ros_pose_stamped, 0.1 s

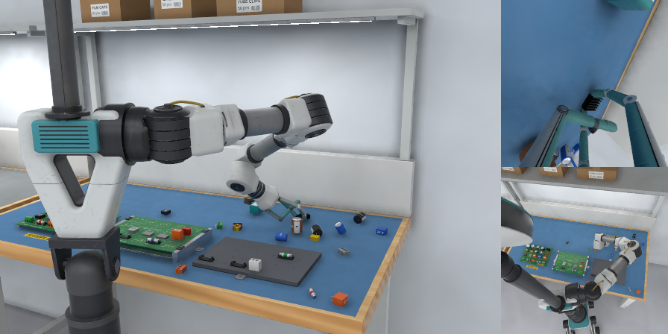R 595 -488 5, 46 -61 -65, 39 -51 76, 54, tips 0 53 154, 21 10 201, -21 10 201. Base. Camera -1000 -470 599, 97 8 -25, 8 -100 -2
pose: {position: {x: 0.5950, y: -0.4880, z: 0.0054}, orientation: {x: 0.860, y: 0.288, z: 0.132, w: 0.400}}
gripper: {position: 0.0544}
thumb: {thumb_x: 0.0000, thumb_y: 0.0533, thumb_z: 0.1540}
index: {index_x: 0.0214, index_y: 0.0102, index_z: 0.2015}
middle: {middle_x: -0.0215, middle_y: 0.0103, middle_z: 0.2014}
base: {forward: 0.0000, left: 0.0000, turn_left: 0.000}

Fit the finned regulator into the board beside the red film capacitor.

pose: {position: {x: 0.5954, y: -0.4882, z: 0.0098}, orientation: {x: 0.860, y: 0.288, z: 0.132, w: 0.400}}
gripper: {position: 0.0394}
thumb: {thumb_x: 0.0000, thumb_y: 0.0533, thumb_z: 0.1539}
index: {index_x: 0.0132, index_y: 0.0090, index_z: 0.1999}
middle: {middle_x: -0.0129, middle_y: 0.0085, middle_z: 0.1996}
